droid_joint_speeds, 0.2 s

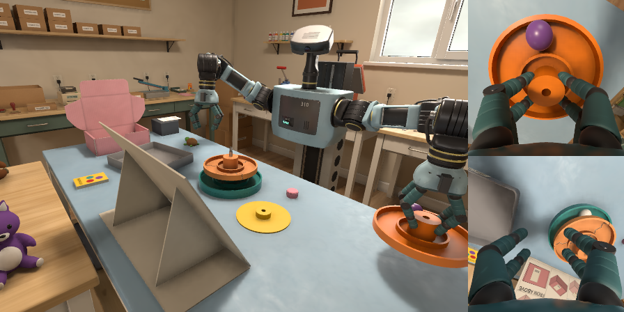R joints 132 36 -114 92 -60 85 105, 496 -143 179, 10 6 -99, -57 82 -1, 52, tips 19 -34 131, 19 34 131, -19 34 131, -19 -34 131. L joints 126 72 -119 65 -83 100 101, 460 564 113, 0 0 -100, -34 94 0, 32, tips 19 24 130, 19 -24 131, -19 -21 130, -19 22 131. Torso joints 539. Base. Camera 1081 628 438, -64 -67 -37, -73 68 2

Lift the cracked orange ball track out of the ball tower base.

[-0.14, -0.62, 0.21, -0.38, 0.09, -0.13, -0.11, 0.53, 0.000, 0.000, 0.000, 0.000, 0.000, 0.000, 0.000, 0.000, 0.000, 0.000, 0.000, 0.000, 0.19, -0.13, 0.08, -0.12, -0.01, 0.29, 0.00, 0.85, -0.005, -0.011, 0.000, 0.000, 0.010, -0.005, 0.000, 0.015, -0.005, 0.000, -0.010, -0.005, 0.003, 0.000, 0.000, 0.00]
